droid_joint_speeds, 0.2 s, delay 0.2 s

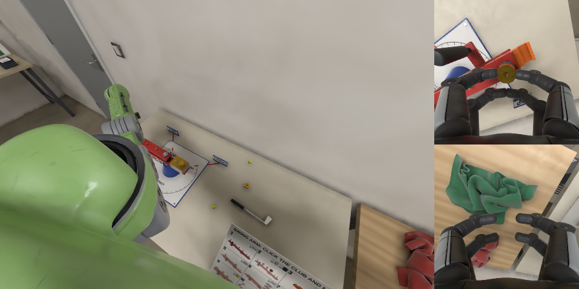R joints 72 -3 83 20 138 122 -43, 227 -643 196, 0 0 -100, -31 95 0, 28, tips 18 -22 130, 18 22 130, -18 22 130, -18 -22 130. L joints 60 55 14 19 33 -108 -147, 380 724 177, -4 0 -100, 53 85 -2, 22, tips 18 18 130, 18 -20 131, -18 -6 130, -18 6 130. Torso joints 814. Base. Camera 97 39 853, 52 31 -79, 51 -86 0

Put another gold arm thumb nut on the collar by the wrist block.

[0.00, 0.00, 0.00, 0.00, 0.00, 0.00, 0.00, 0.77, 0.000, 0.000, 0.000, 0.000, 0.000, 0.000, 0.000, 0.000, 0.000, 0.000, 0.000, 0.000, 0.00, 0.03, -0.08, 0.00, -0.03, 0.07, -0.03, 0.94, 0.000, 0.000, 0.000, 0.000, 0.000, 0.000, 0.000, 0.000, 0.000, 0.000, 0.000, 0.000, 0.000, 0.000, 0.000, 0.00]
